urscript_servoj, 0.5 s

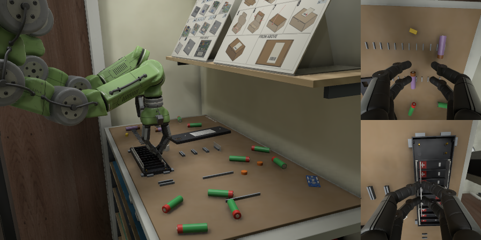R joints -28 -24 74 55 132 132 -20, 424 -17 909, 0 0 -100, -100 1 0, 0, tips 18 -5 146, 18 6 146, -18 6 146, -18 -6 145. L joints 21 -12 60 66 117 151 6, 464 344 945, 0 0 -100, 0 100 0, 40, tips 18 28 147, 18 -27 147, -18 -27 147, -18 28 147. Torso joints 768. Base. Camera 184 -1042 1279, 29 92 -25, 95 -32 -5
servoj([-0.4805, -0.4247, 1.2911, 0.9594, 2.3023, 2.3043, -0.3525]) # right
rq_move(255) # right
set_thumb([0.018, -0.005, 0.146]) # right
set_index([0.018, 0.006, 0.146]) # right
set_middle([-0.018, 0.006, 0.146]) # right
set_ring([-0.018, -0.006, 0.145]) # right
servoj([0.3639, -0.2043, 1.0480, 1.1523, 2.0390, 2.6433, 0.1042]) # left
rq_move(175) # left
set_thumb([0.018, 0.028, 0.147]) # left
set_index([0.018, -0.027, 0.147]) # left
set_middle([-0.018, -0.027, 0.147]) # left
set_ring([-0.018, 0.028, 0.147]) # left
set_torso([0.768])
set_base([0.000, 0.000, 0.0000])

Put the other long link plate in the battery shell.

servoj([-0.4444, -0.4354, 1.2720, 0.9997, 2.3779, 2.2732, -0.3630]) # right
rq_move(254) # right
set_thumb([0.018, 0.007, 0.139]) # right
set_index([0.018, -0.014, 0.135]) # right
set_middle([-0.018, -0.014, 0.135]) # right
set_ring([-0.018, 0.011, 0.137]) # right
rq_move(173) # left
set_index([0.018, -0.028, 0.147]) # left
set_middle([-0.018, -0.028, 0.147]) # left
